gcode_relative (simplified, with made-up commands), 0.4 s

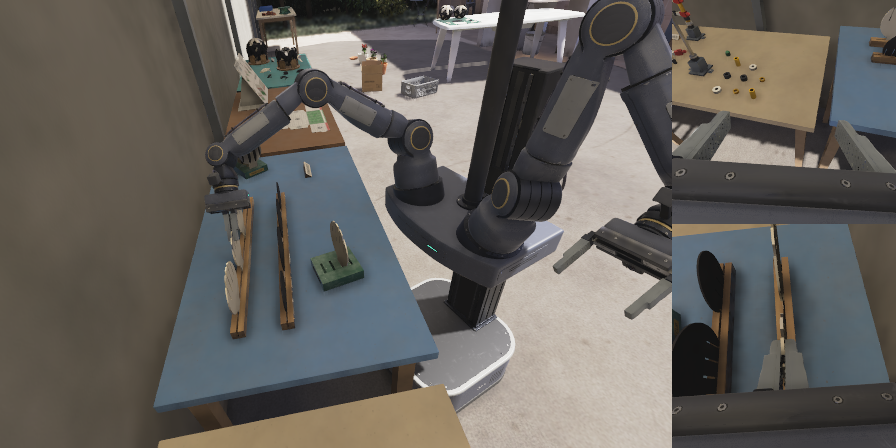R 656 -201 134, 23 63 -74, 94 -34 0, 3. L 191 429 247, 88 -6 -47, -13 -98 -13, 110. Base. Camera 717 562 694, -35 -71 -61, -87 49 -7

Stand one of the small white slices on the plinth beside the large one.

T1 G91 G1 X-0.4 Y-0.6 Z11.6 A0.0 B0.0 C0.0 S0.3
